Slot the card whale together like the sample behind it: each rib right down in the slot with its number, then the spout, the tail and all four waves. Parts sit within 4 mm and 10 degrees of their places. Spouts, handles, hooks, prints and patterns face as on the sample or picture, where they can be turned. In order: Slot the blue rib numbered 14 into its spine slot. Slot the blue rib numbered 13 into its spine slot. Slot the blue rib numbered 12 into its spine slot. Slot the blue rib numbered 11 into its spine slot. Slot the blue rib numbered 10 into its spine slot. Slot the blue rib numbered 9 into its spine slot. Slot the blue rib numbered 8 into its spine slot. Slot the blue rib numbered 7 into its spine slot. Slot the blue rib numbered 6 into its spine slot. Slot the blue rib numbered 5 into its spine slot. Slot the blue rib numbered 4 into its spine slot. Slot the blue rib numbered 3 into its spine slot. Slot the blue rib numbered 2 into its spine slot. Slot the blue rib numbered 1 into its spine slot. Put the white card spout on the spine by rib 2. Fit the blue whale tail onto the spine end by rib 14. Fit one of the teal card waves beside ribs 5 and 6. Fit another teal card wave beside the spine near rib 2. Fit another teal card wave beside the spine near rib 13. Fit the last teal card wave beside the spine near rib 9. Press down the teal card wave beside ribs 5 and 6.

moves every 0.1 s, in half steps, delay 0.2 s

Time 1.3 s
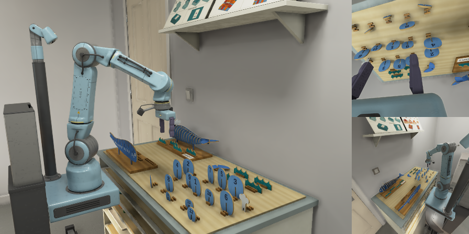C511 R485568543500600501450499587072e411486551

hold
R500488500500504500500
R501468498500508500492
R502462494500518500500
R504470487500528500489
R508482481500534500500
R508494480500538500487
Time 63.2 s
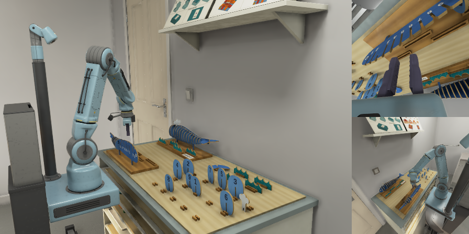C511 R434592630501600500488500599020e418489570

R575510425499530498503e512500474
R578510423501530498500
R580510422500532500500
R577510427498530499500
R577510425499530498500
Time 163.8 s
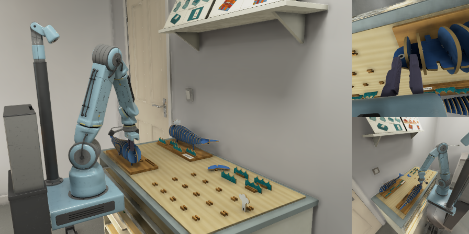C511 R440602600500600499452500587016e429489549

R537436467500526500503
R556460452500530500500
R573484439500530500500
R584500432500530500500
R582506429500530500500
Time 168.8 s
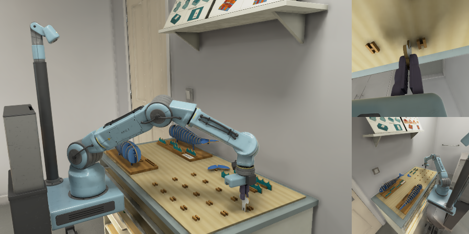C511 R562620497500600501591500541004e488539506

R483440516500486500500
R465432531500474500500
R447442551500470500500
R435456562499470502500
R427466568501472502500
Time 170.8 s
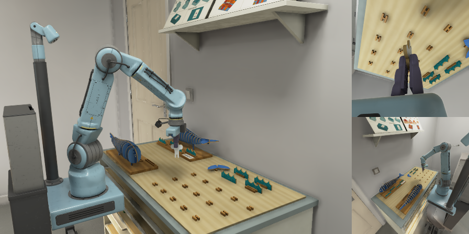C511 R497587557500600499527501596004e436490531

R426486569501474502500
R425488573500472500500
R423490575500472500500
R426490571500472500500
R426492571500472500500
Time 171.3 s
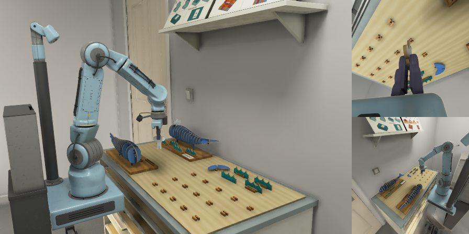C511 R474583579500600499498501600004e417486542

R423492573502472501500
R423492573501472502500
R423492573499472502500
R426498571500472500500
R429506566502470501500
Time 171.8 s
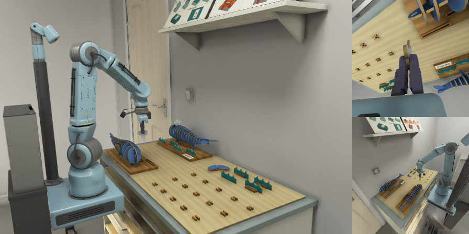C511 R455581597500600499474501597004e410485546

R449516549502476501500e553506504
R469524532500482500500e561508504
R485518516
R494506505500496500500
hold
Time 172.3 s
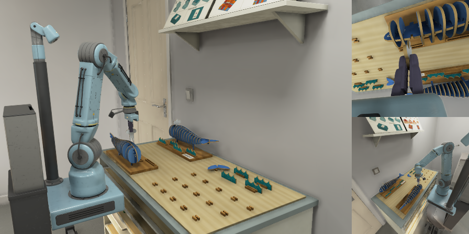C511 R439584611500600499452501588004e420487548

hold
hold
R500500500
R498504499
R496508499502500501500
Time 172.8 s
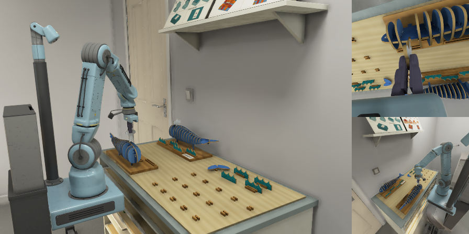C511 R438584612500600499451501587004e421487548

R497514497
R499518498
R500522500
R499524502
R500528500
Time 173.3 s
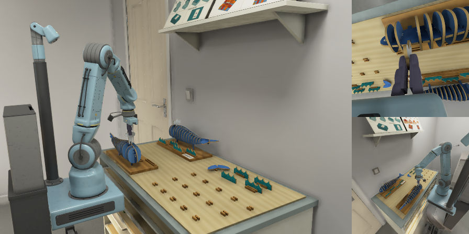C511 R438588612500600499451501587004e424488549

R499530498
R499528498
R498526499
R498518499
hold
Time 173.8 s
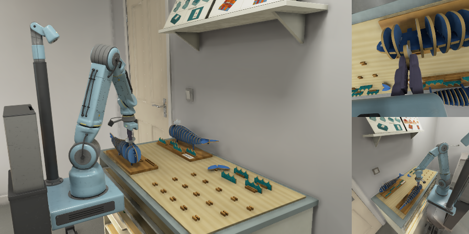C511 R438595612501600500451501587005e430489552

hold
R500506500500500500507
R500502500500500500510
R500500500
hold
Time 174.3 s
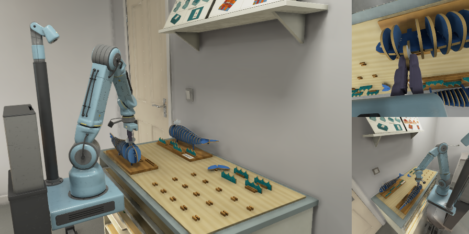C511 R438595612501600500451501587012e430489552

hold
hold
R499496502
R497490503
R499472502
R502452501
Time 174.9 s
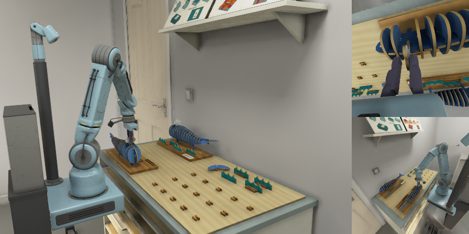C511 R438594612501600500451501587016e430489552

R502436499
R501426498
R501422498
R500420500500502500500
R504412499500506500500
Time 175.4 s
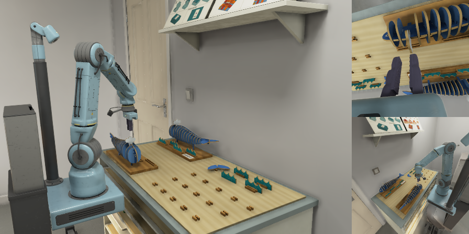C511 R438579612501600500451501587016e414486548

R513412498500510500508
R547434498500516500500
R582468498498522499516
R606494497499524502500
R606508497500522500524
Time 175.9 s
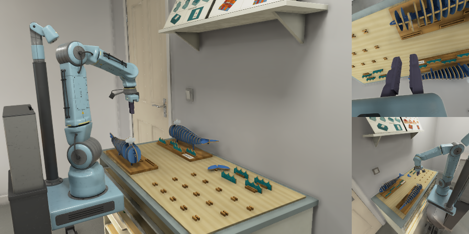C511 R444558612501600500460501592016e396486548

R606514495500520500500e627514482
R606516497500520500522e617522486
R606518497500522500500e604528494
R603520498500522500505e594530502
R601524498500520500500e584532505
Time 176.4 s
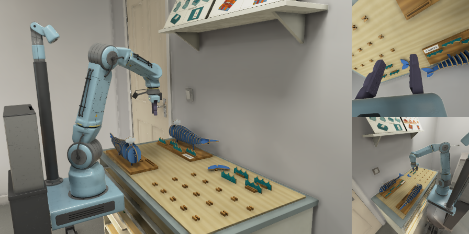C511 R476561611500600499482500598047e435490544

R599528497501520498504e579536508
R601534498501522498500
R597538496500520500500
R597542496500520500500
R595546498501520498503
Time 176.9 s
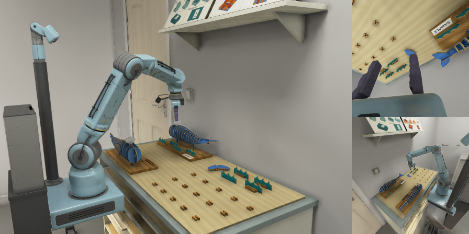C511 R501567610500600500500500600055e453498546

R593550497501520498500
R591552497501518498500e566556516
R591556497500518500500e566562518
R589558498500520500500e560564523
R584556499499520498500e555568525
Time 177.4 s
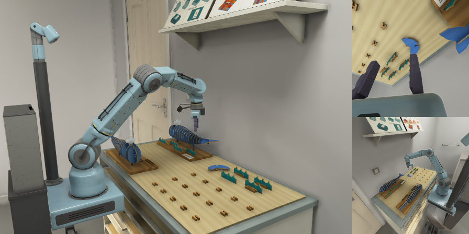C511 R530582609499600500520500598058e476516552

R587554497501518498500
R587556497501518498500
R582562498501518498500
R563570500500514500500
R544578499500510500500
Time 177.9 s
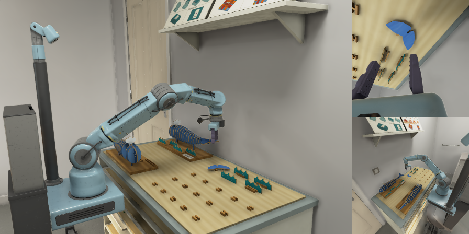C511 R552597609500600500536500593058e487532558

R523584499501508498500
R506584500
R498572499500502500500
R500552500500502500500
R498530499
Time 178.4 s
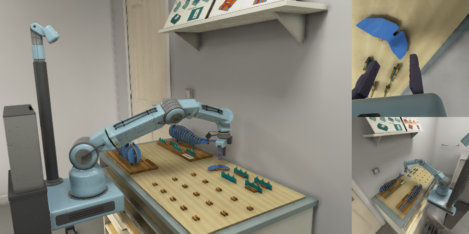C511 R560619609500600500543500590058e495549563

hold
hold
hold
R500514500e506510494
R498526499501502502500
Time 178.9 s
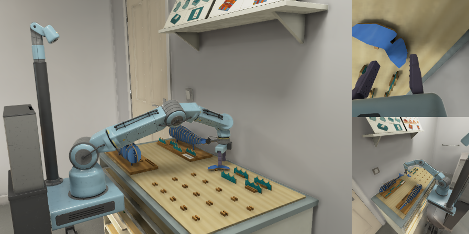C511 R560624609500600500544500590058e496552562

R497528495
R496518493
R495510494
R499506498500500500476
hold
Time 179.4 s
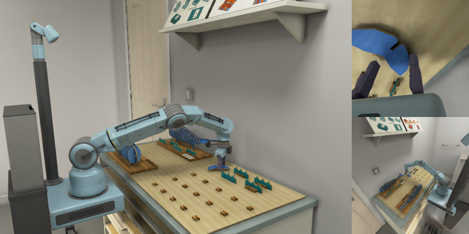C511 R559629607499600500544500590058e498554561

hold
hold
hold
hold
R500496500500500500492
R500476500
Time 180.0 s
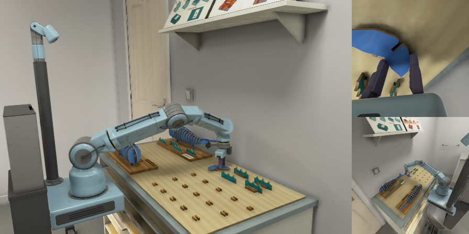C511 R559630607499600500544500590040e498554560

R500452500
R499432502
R499422502
R502418501500498500500
R500416500500496500500
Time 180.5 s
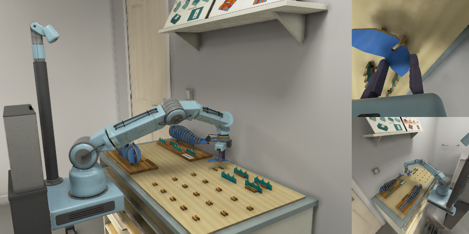C511 R559616608499600501544500590039e495547561

R493412504500486500500
R478408510500474500500e479460500
R448432526500460500500
R421466541500448500500
R404484548500444500500
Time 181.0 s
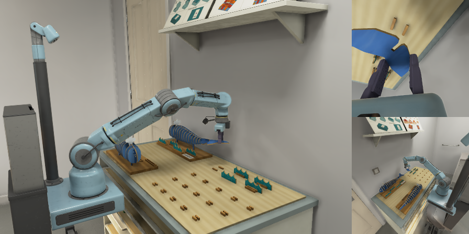C511 R555594609499600501530500595039e491539562

R402494547499444502500
R403496550499444502500e472462496
R401496551500444500500e473466498
R402496547500444500500e474470503
R403496550501444502500
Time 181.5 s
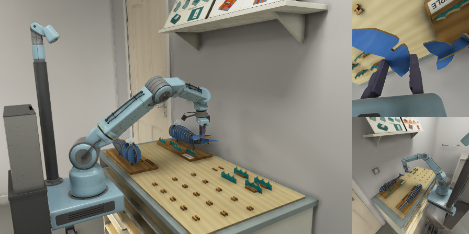C511 R526591624500600500472500596039e480522559

R401496551501442502500
R401496549500444500500
R401496549500444500500
R399496551500442500500e482490524
R401494551500442500500e484494526
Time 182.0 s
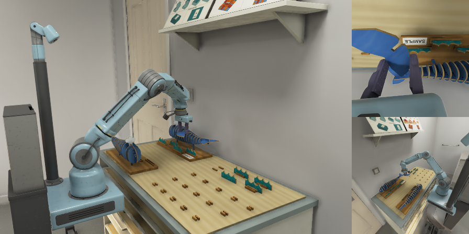C511 R502590636499600500430500572039e474517562

R401496551499442502500e482496532
R401496549499444502500e481498534
R401496549502444501500e483500536
R402496547500444500500e481504542
R401496551500442500500
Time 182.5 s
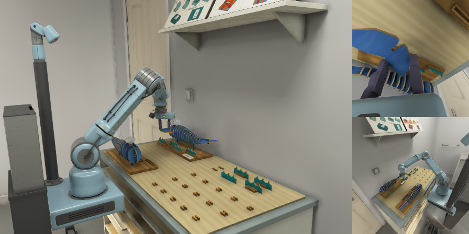C511 R474589649499600499403500524039e469515571

R401496551500442500500
R401496549500444500500
R399496549501442502500
R401498549501442502500e474518557
R403498550500444500500e469520561
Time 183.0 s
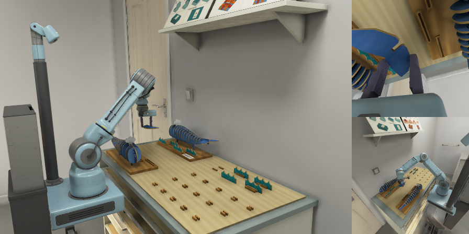C511 R447588663500600499405499470039e462517584

R403496550500444500500e460520561
R400496547500442500500e456522562
R401496549500442500500
R399498551500442500500
R401498549502442501500
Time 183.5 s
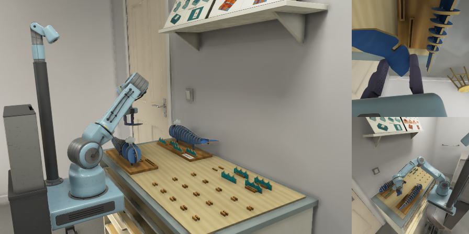C511 R420587676500600499435499424039e452522601

R399496549502442501500
R406500547500446500500
R416522541500450500500e440540553
R433548534500456500500e458548548
R465570519500474500500e486544531
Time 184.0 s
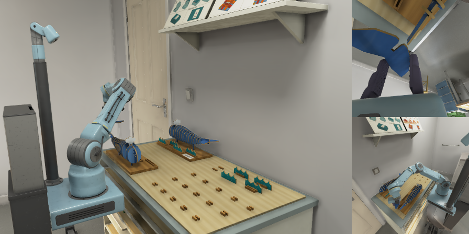C511 R393587689500600499484499401039e434529617

R488580505502488501500e508540521
R498576499e516536515
R501558498500498500500
R501532498500498500500
hold
